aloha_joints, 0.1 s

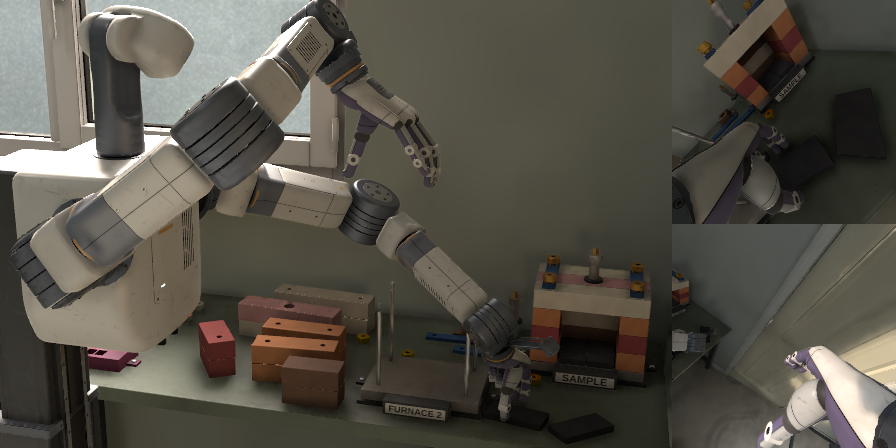R joints 126 16 -80 100 -89 100 -96, 450 26 544, 0 0 -100, 100 0 0, 96, tips 15 -12 123, 21 106 124, 4 106 125, -13 107 122, -28 104 102. L joints 69 40 -98 70 46 -82 121, 614 380 28, 0 0 -100, -23 -97 0, 64, tips 15 -7 124, 24 -87 126, 6 -86 125, -10 -40 66, -21 -39 59. Torso joints 760. Base. Camera 730 -1313 896, -25 92 -30, 97 26 0
[1.205, 0.692, -1.702, 1.230, 0.807, -1.430, 2.109, 0.67, 0.015, -0.007, 0.124, 0.024, -0.087, 0.126, 0.006, -0.086, 0.125, -0.010, -0.040, 0.066, -0.021, -0.039, 0.059, 2.205, 0.280, -1.390, 1.739, -1.551, 1.748, -1.681, 1.00, 0.015, -0.012, 0.123, 0.021, 0.106, 0.124, 0.004, 0.106, 0.125, -0.013, 0.107, 0.122, -0.028, 0.104, 0.102, 0.760, 0.000, 0.000, 0.000]

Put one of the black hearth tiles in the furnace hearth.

[1.189, 0.677, -1.707, 1.202, 0.801, -1.407, 2.113, 0.68, 0.015, -0.007, 0.124, 0.024, -0.087, 0.126, 0.006, -0.087, 0.125, -0.010, -0.040, 0.066, -0.021, -0.039, 0.060, 2.205, 0.280, -1.390, 1.738, -1.551, 1.748, -1.681, 1.00, 0.015, -0.012, 0.123, 0.021, 0.106, 0.124, 0.004, 0.106, 0.125, -0.013, 0.107, 0.122, -0.028, 0.104, 0.102, 0.760, 0.000, 0.000, 0.000]
